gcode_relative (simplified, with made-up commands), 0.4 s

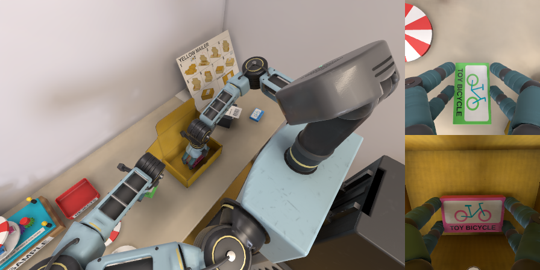R 384 -25 822, 10 -1 -100, 0 -100 1, 79, tips 19 -47 131, 19 48 132, -19 48 131, -19 -47 131. L 426 229 889, 35 14 -93, 40 -92 1, 44, tips 18 30 131, 19 -30 131, -19 -32 131, -19 31 131. Base. Camera 80 299 1595, 38 -46 -80, -75 -67 3

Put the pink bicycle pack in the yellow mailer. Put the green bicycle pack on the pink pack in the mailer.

T1 G91 G1 X-0.1 Y0.3 Z-13.6 A0.0 B0.0 C0.0 S64.0
T2 G91 G1 X-21.0 Y-6.1 Z2.3 A-0.9 B2.0 C0.3 S44.4
T2 M100 (middle) 0.0 2.1 -0.5
